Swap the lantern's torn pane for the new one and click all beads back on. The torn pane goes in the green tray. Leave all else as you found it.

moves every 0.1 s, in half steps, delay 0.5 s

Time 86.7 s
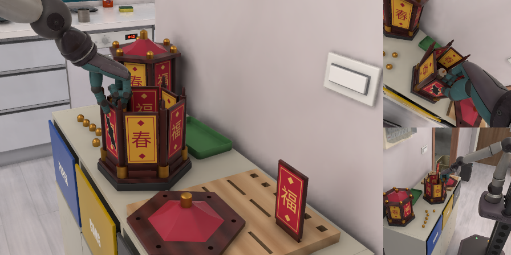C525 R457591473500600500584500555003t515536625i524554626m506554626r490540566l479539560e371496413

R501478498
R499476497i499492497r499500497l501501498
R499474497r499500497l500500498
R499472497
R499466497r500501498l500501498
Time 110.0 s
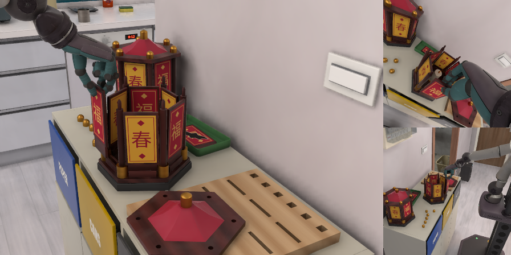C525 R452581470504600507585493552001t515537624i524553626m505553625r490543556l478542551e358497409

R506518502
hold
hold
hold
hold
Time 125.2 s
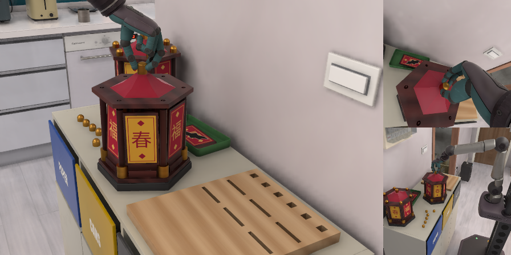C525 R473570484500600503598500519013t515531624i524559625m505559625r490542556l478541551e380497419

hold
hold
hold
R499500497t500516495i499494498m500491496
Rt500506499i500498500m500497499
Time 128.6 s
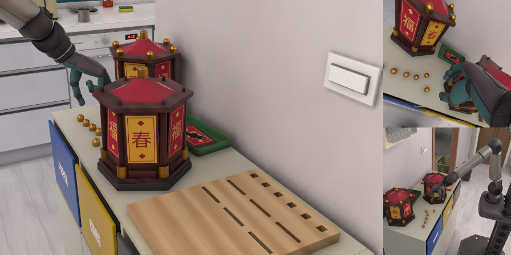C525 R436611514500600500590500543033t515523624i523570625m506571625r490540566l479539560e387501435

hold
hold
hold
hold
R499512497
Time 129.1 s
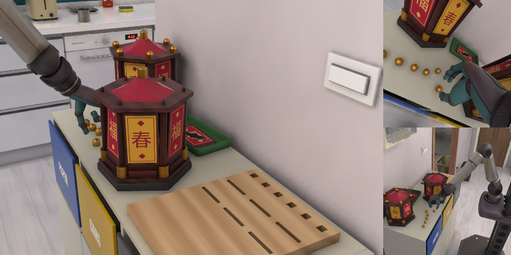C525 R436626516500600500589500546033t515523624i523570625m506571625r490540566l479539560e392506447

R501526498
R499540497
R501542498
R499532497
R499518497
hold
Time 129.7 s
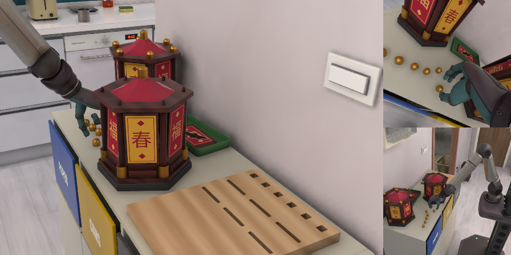C525 R437627516500600500589500546033t515523624i523570625m506571625r490540566l479539560e392507449

Rt500505500i500496500m500495500
hold
Rt500505500i500496500m500495500
Rt500504500i500496500m500495500
Rt500504500i500496500m500495500
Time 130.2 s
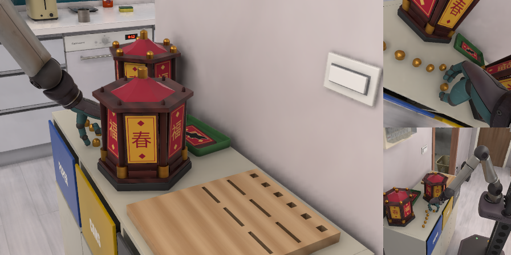C525 R437633516500600500589500546033t515523624i523570625m506571625r490540566l479539560e393509453

Rt500504500i500496500m500495500
Rt500504500i500496500m500495500
Rt499499500i500496500m500501500
Ri500495500m500501499
Rt500505499i500499500m500497499
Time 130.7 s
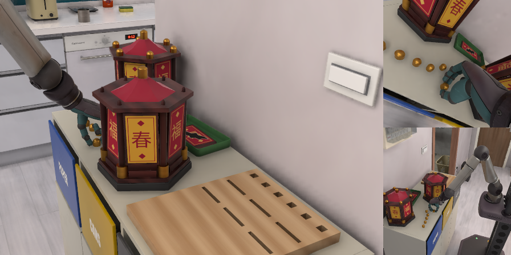C525 R437633516500600500589500546018t515530624i523564625m506563625r490540566l479539560e393509453

Rt501512497i500499499m500494498r500501498l500500498
Rr500500497l501500497
R499496497t501511497i499497499m500494498r500500497
R499480497i499496499r500500497l501501497
R499460497m499493498r500500497
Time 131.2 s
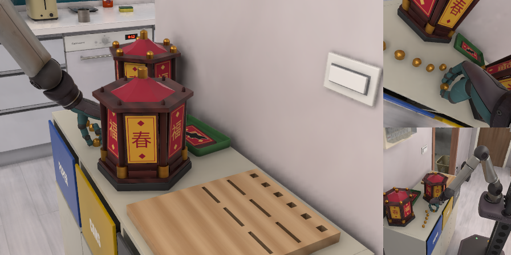C525 R437633516500600500589500546016t515530625i524559626m506561625r490540566l479539560e393509453

R501432503t501510497r500500497l500500498
R501410507500498500500r500501497l500500498
R503388514500496500500
R507372516500494500500m500493497r500501497l500501498
R515362515500494500500
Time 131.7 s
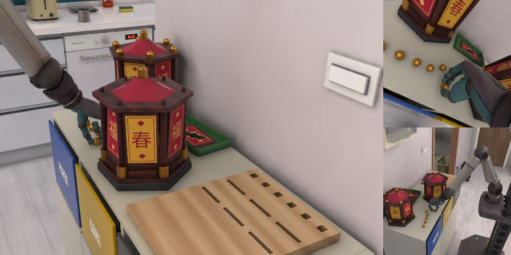C525 R436631516500600500589500547013t515532624i524560625m507561626r490540561l479540555e393508452

R524360510500494500500
R538362503500494500500r500501499l500501499
R550366495500492500500
R567376484500492500500
R583386476500490500500
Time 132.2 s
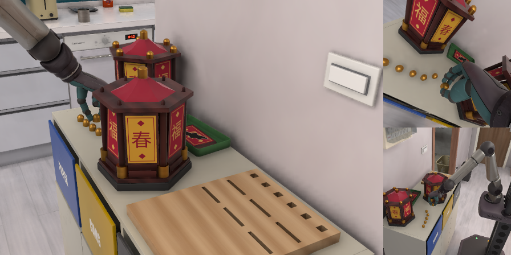C525 R438611518500600500588500548013t516532624i524560625m506561626r490541557l478541552e390502439

R601404466
R613420458500492500500
R620440450500492500500
R626456446
R627472444e557514487
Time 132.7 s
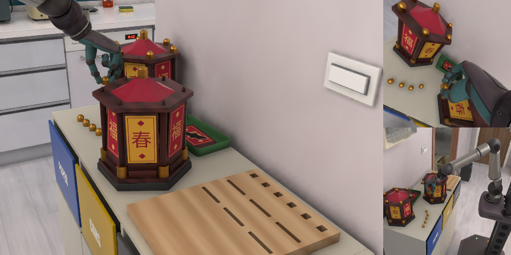C525 R448586518500600500585500552013t516532624i524560625m506560626r490542556l478542551e389500428

R619488447501496498500
R588508459
R557522472
R527522483
hold
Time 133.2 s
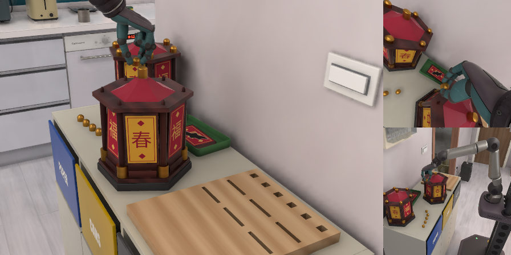C525 R471574510500600500583500556013t516532624i524560625m506560626r490542556l478542551e395501425

hold
hold
hold
hold
R499502497
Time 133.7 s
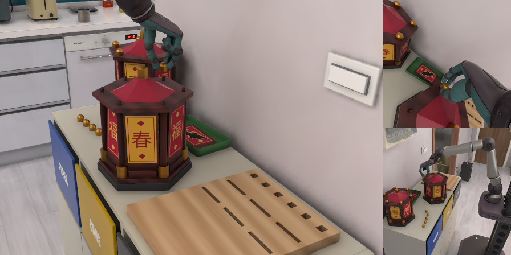C525 R483577505500600500582500557013t516532624i524560625m506560626r490542556l478542551e402503424

R500506500
R500510500
R500514500
R499514497
R499514497m500492496r499501499
R499514497
R499514497
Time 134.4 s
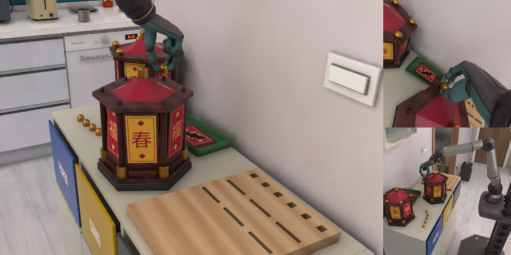C525 R483577504500600500582500557013t516532624i524560625m506560626r490542556l478542551e403503425

R499512497
hold
hold
hold
Rt500509498i500498499m499494497
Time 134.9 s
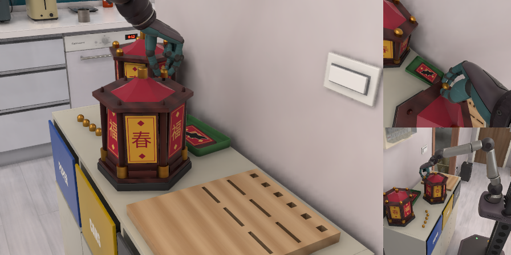C525 R483581505500600500582500557013t516532624i524560625m507560625r490543556l478542551e403503425

Rt500504499i500499500m500497499
Rt500499500i500501500m500501500
Rt500498500i500503500m500503500
Rt500496500i500505500m500504500
Rt500492500i500509500m500510500r500499502l500499501
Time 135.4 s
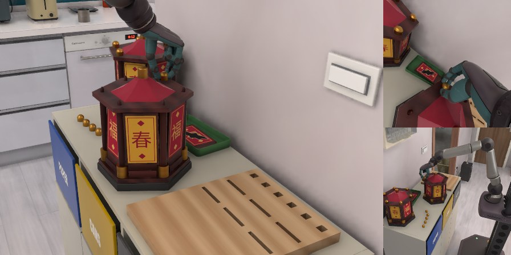C525 R483582505500600500582500557013t516531624i524559625m507560625r489543556l478542551e404503425

Rt500494500m500508500r500498506l501498505
Rr500500505l500499503
Rt499500500i500502500m500501500r500499503l501499505
Rr500500502l501499504
Rr500500502
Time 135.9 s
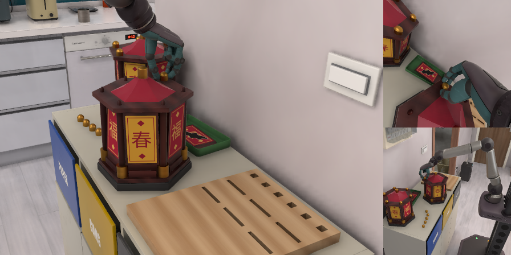C525 R483582505500600500582500557021t516528625i524564625m507564625r489543556l478542551e404503425

R499484497r500500502
R498464499r500500502l500500501
R483456515500498500500r500500502
R461460538500494500500r500500502
R433488563500490500500
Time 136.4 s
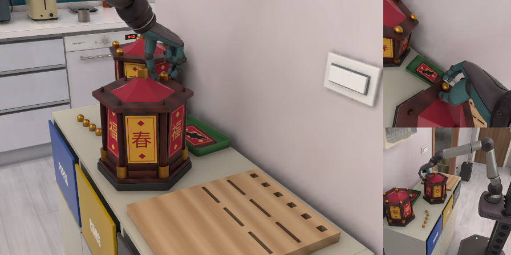C525 R483582505500600500582500557032t515523625i524570625m507571625r490541563l479539558e404503425

R413516581500488500500r500499501
R403548583500488500500
R401574578502490501500
R406596565502492501500
R411612552502494501500
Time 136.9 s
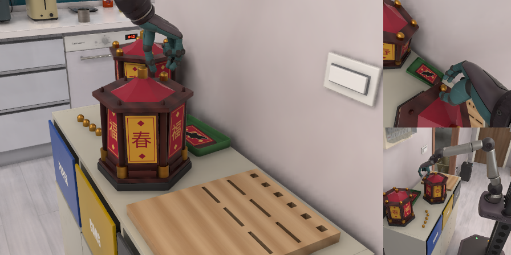C525 R480576508500600500581500558032t515523625i524570625m507571625r490541565l478539559e401503426

R419624538500494500500
R428632529
R434638518500496500500
R442640510500496500500
R449626503
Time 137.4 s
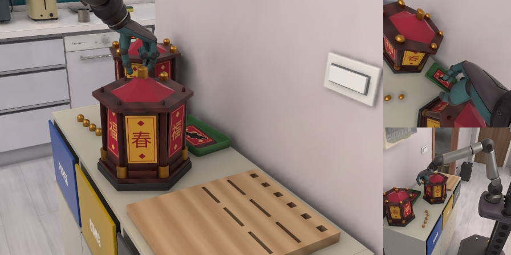C525 R463588523500600500577500564032t515523625i524570625m507571625r490540566l478539559e399504434

R459606500
R473572497502498501500
R484540498
hold
hold
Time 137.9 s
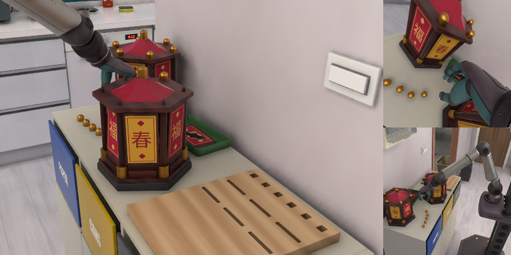C525 R449616528500600500575500566032t515523625i524570625m507571625r490540566l478539559e397508448

hold
hold
R502514496
R502528496
R502540496
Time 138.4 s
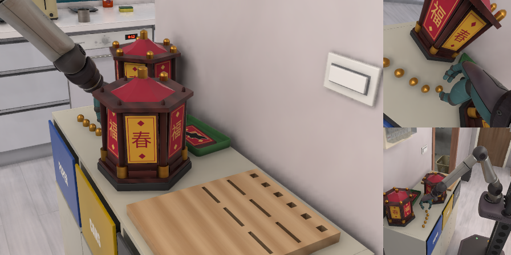C525 R445626528500600500575500567032t515523625i524570625m507571625r490540566l478539559e394511455

R499542497
R499530497
hold
hold
Rt500506500i500496500m500495500
hold
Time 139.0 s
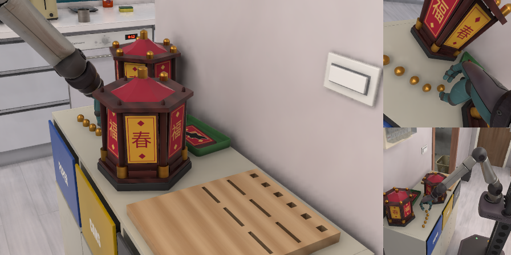C525 R445630528500600500575500567032t515523625i524570625m507571625r490540566l478539559e393513459

Rt500506500i500496500m500495500
Rt500505500i500496500m500495500
Rt500505500i500496500m500495500
Rt500505500i500496500m500495500
Rt500500499i500495500m499500500
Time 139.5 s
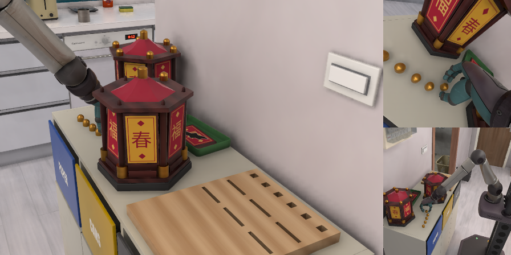C525 R445633528500600500575500567025t515528625i524567625m507567625r490540566l478539559e392514462

Rt500500499i500495500
Rt500506499i500499500m500497499
Rt501513497i499499499m500494498r500500498l501500498
R499496497t501512497r500500497
R499480497t501511497i499496498r500500497l501500497e518490477
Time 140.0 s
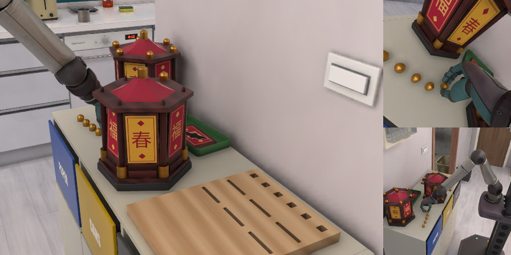C525 R445633528500600500575500567016t515532625i524563625m507562626r490540566l478539559e392514462

R502458496i499494498m500494498r500500497e526480457
R510430496t500511497r500500497l501500498
R519406497r500500497l500501498
R528384496r500500497l500500498
R535368493r500501497l500500498
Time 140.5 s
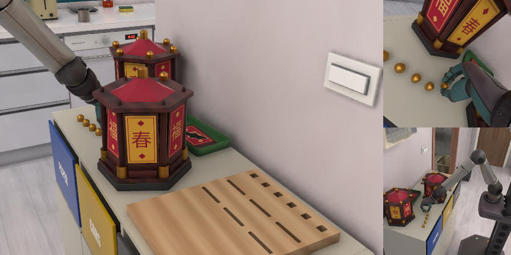C525 R445633528500600500575500567013t515534624i524563626m506562626r490540564l479539557e392514461

R543360485r500501497l500501498
R550358479m500494497
R556362469
R563366463r500501499l500501499
R572376452
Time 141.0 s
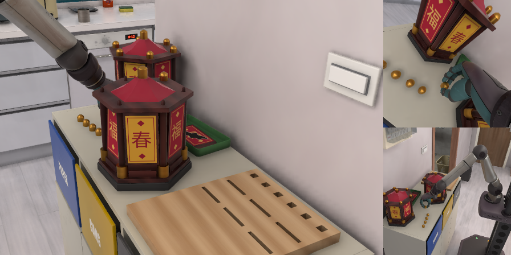C525 R448618528500600500575500566013t515534625i524562625m506562626r490540559l479540554e399508446

R578384441
R585396429t501513496m499494498r500501499
R589410420
R594424409i499494498m500493498r499502499
R597438402
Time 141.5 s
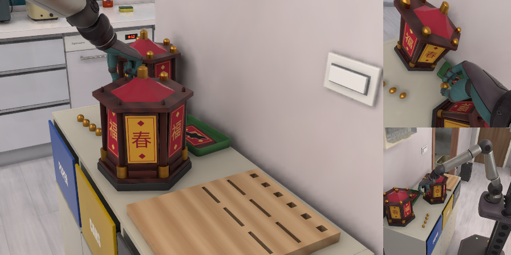C525 R459592524500600500575500566013t515534625i524562625m507562625r490541557l478541552e400503432

R596456393500502500500
R596476388
R585502388
R574524394498502499500
R551540417
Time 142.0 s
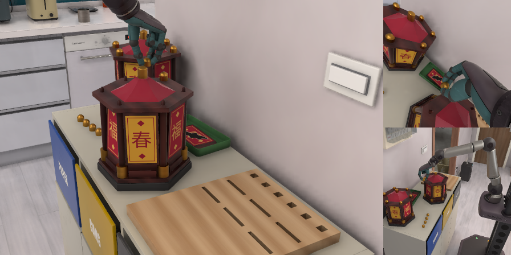C525 R476574510500600500575500567013t516534624i524562625m506561625r490543556l478542551e402502422

R531544446e522510479
R513534473
hold
hold
hold
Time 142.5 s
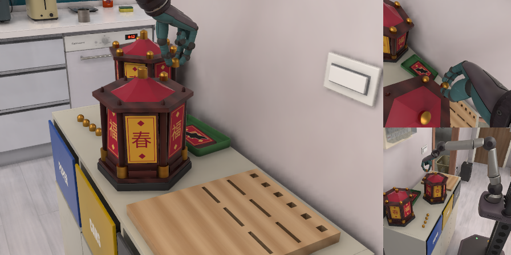C525 R494573488500600500575500566013t516534624i524562625m506561626r489543556l478542551e406503416

hold
hold
hold
hold
hold
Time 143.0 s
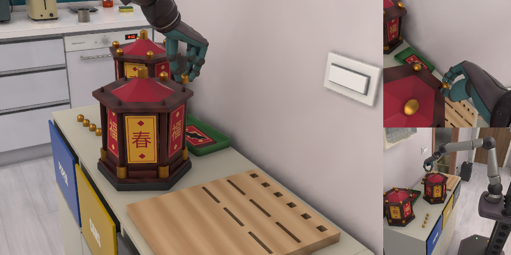C525 R496577485500600500576500566013t516534624i524562625m506561626r489543556l478542551e408504414

hold
R498502499
R498506499
R499512497t499512496
R499514497
R499514497
R499514497
R499514497
R499514497
R499512497
hold
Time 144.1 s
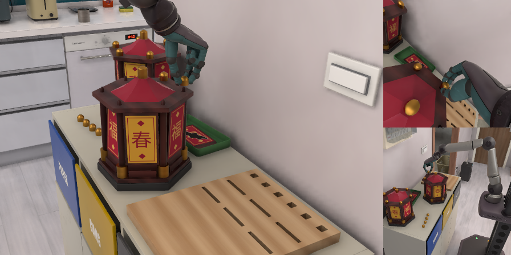C525 R496579485500600499576500566013t515534624i524562625m506562626r489543556l478542551e408505414

R498504499i499495499m499492497
hold
hold
Rt500507498i500497499m500496498
Rt500501500i500500499m501500500
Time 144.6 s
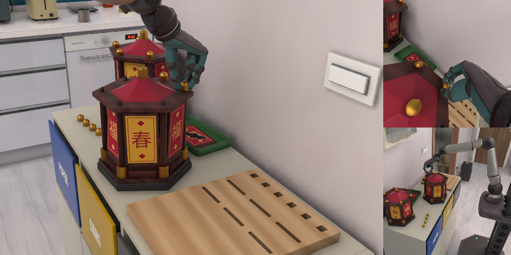C525 R496582485500600499576500566013t515534624i524561625m506561626r489543556l478542551e409505414

Rt500498500i500502500m500502500
Rt500496500i500504500m500504500
Rt500490500i500510501m500509500r500499502l500500501
Rr500498504l501498503
Rt500495500i500504500r501496505l500499503
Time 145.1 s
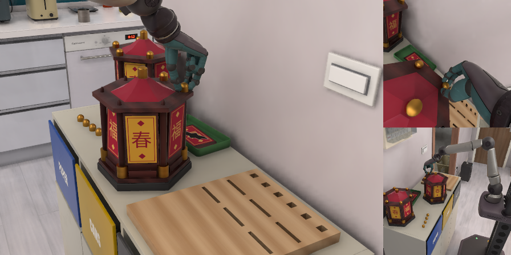C525 R496582485500600500576500565013t515533625i524561625m506561625r489543556l478542551e409505414

R499498497m500501500r500499505l501498505
Rr500500504l500500503
Rr500501503l500500503
R499490497r500500502l500500502
R498472499r500500502
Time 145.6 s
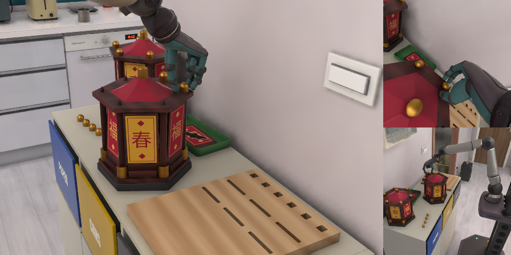C525 R496582485500600499576500566033t515523625i524571626m506570626r490541559l478540553e409505414

R494454510l501500501
R486446533r500500501l501500501
R472448562
R454460591
R436476608502498501500
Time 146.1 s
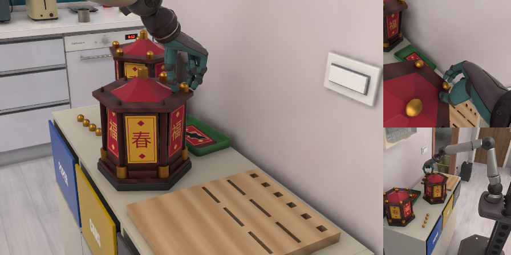C525 R496582485500600499576500566033t515523625i524571625m506571626r490541564l478540558e409505414

R420496614
R413514611
R407534604500498500500
R403552594501496498500
R401570582
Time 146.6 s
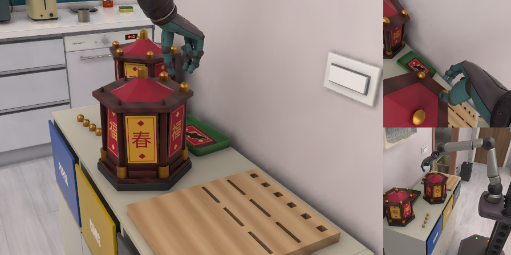C525 R490573497500600500575500566033t515523625i524571625m506571626r490541566l479539559e406504419

R402582570501494498500
R404592560500494500500
R406600550
R407606542500494500500
R408610533
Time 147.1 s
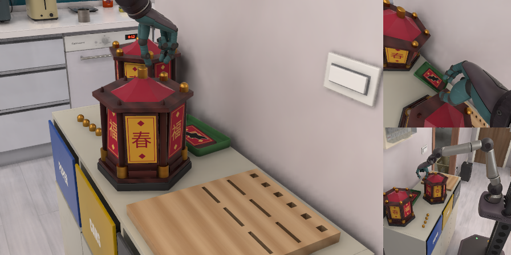C525 R475578516500600500574500567033t515523625i524571625m506571626r490541566l479539559e403504428

R409612527502494501500e485514557
R411616522e480516565
R413618518502494501500
R420608515
R431592510500494500500
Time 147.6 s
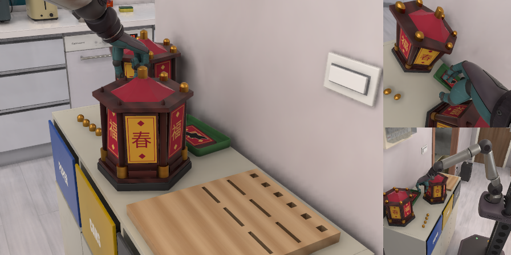C525 R457597527500600500572500569033t515523625i524571625m506571626r490541566l479539559e400505437

R449566507
R470540500
R486518498
hold
hold
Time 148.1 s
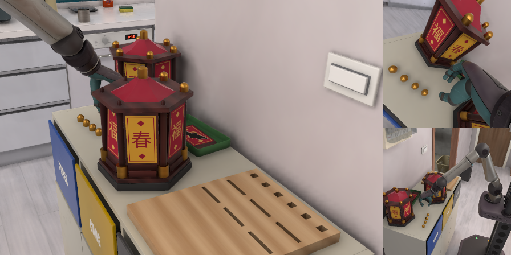C525 R440619532500600500570500572033t515523625i524571625m506571626r490541566l479539559e394509451

hold
R499508497
R499518497
R499526497
R499530497
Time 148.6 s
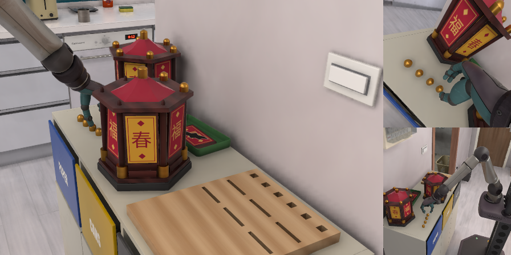C525 R435626533500600500569500573033t515523625i524571625m506571626r490541566l479539559e391510456

R502530496
R499528497
R499520497
hold
hold
Rt500506500i500495500m500494500
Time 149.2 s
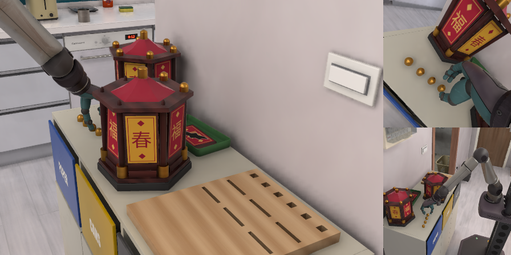C525 R435630533500600500569500573033t515523625i524571625m506571626r490541566l479539559e389512460

hold
Rt500506500i500495500m500494500
Rt500505500i500495500m500494500
Rt500505500i500495500m500494500
Rt500505499i500495500m500494499
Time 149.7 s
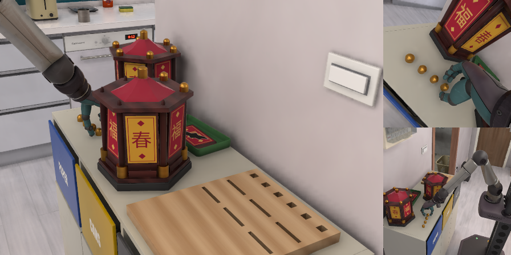C525 R435633533500600500569500573030t515524625i524569625m506569626r490541566l479539559e387514463

Rt500500499i500495500m500499499
Ri500495500
Rt500503499i499499500m500498499
Rt501510498i499499499m500495499r500500499l500500499
Rt501514497i499497498m500494498r500500497l500500497
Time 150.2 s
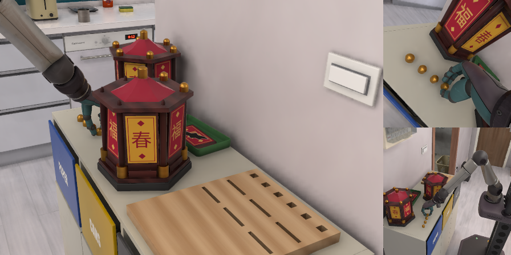C525 R435633533500600500569500573016t515531625i524562625m506562626r490541566l479539559e387514463

Rt501512497
R501496498i499495498m500493497r500500497l501500497
R502478496r500500497
R502456494i499496499l501501498
R505428487500502500500r500500497l500500498
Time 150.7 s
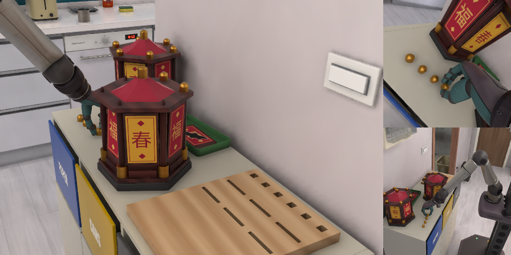C525 R435633533500600500569500573014t515531624i524559625m506561626r490541565l479540559e387514463

R510404480500504500500
R517382468500506500500r500501497l500500498
R525368461500508500500
R531360450500508500500
R537360446500510500500r500501499l500501499
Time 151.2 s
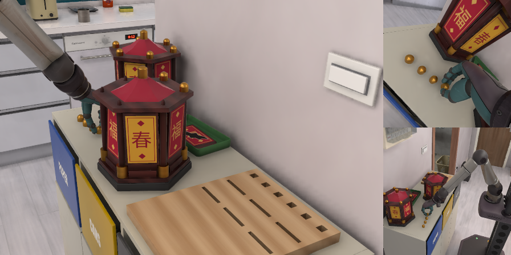C525 R435630533500600500569500573013t515532624i524559625m507561626r490541560l479540555e390511458

R542362440500510500500
R546366435500512500500t501512497m499492497r499501499l500501499
R553372429500512500500r499501499l500501499
R559380425499514502500
R568398420499516502500i499495499
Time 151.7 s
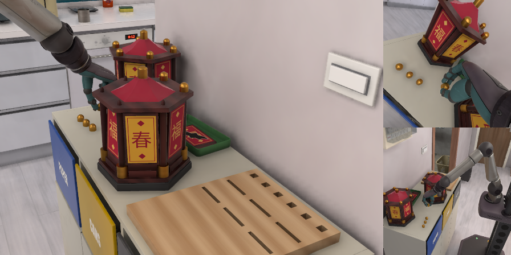C525 R440607526500600500572500569013t515532624i524559625m507561626r490541557l479540552e392502438

R573422418499518502500
R563460431500514500500
R546494452
R525510471
R512512486
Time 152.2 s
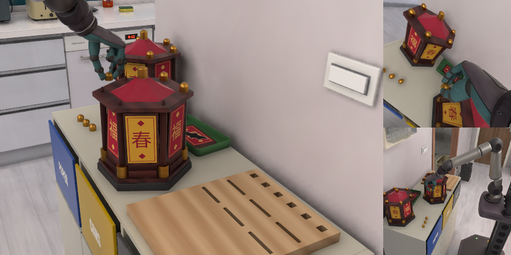C525 R450582514500600500578500563012t516532625i524559625m506561626r490543556l478542551e385498423

hold
Rt500512496m500493497
hold
hold
R499500497
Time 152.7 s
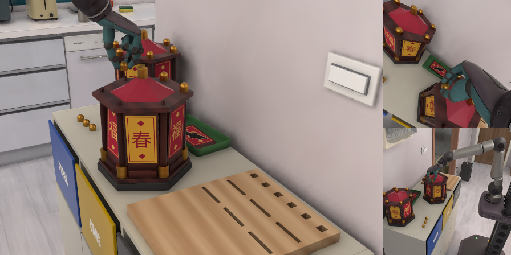C525 R460577503500600500582500557012t515532625i524559626m506561626r490543556l478542551e384498421

R499506497
R499510497
R499514497
R499514497
R499514497
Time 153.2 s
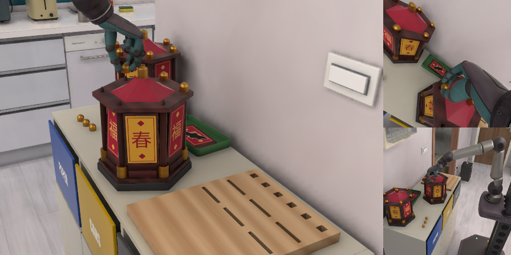C525 R460577503500600500582500557012t515532624i524559626m506561626r490543556l478542551e384498421

R499514497
R499514497
R499512497t499511497i499495498
hold
Rt499510497i499496498
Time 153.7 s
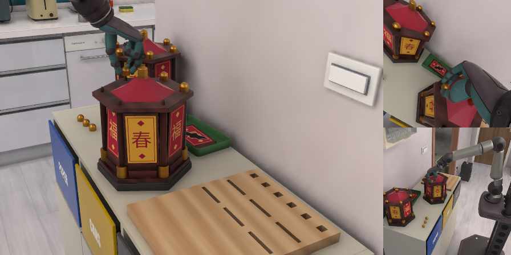C525 R460579503500600500582500557012t515532624i524559626m506561626r490543556l478542551e385498422

Rt500510497i500497499
hold
Rm500494497
hold
hold
